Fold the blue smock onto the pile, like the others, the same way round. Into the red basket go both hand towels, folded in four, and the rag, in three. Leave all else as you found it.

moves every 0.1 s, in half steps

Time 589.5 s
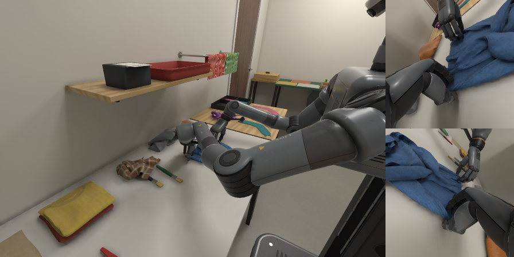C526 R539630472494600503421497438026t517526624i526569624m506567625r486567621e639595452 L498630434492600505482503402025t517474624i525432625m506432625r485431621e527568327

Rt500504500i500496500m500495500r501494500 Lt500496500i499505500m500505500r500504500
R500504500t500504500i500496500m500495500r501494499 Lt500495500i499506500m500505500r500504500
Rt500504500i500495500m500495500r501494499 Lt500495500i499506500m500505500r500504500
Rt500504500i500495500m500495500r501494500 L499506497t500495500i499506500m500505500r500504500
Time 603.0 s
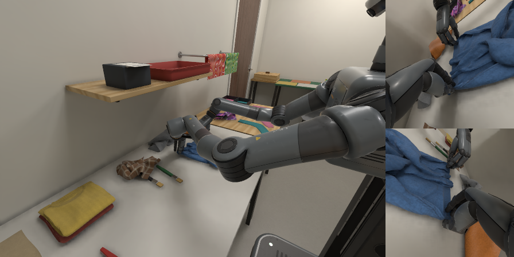C526 R516630486490599505415495447016t517528623i525562625m506560625r486558621e617583457 L486626439491599506489505401000t515459624i524446626m506448625r487452621e526565336

Ri499494500m500495500r501494500
Rt500504500i499494500m500495500r501494500
Rt500504501i499494500m500495500r501494499
Ri499493500m500495500r500495499
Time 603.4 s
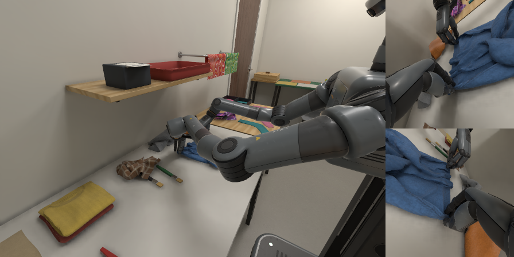C526 R516630486490599505415495447006t517533624i524556625m506554625r487551621e617583457 L486626439491599506489505401000t515459624i524446626m506448625r487452621e526565336

Rt500505500i499493499m500495500
Rt499507499i499493498m500494499
Rt499507499
Rt500506500i500498500m500497500
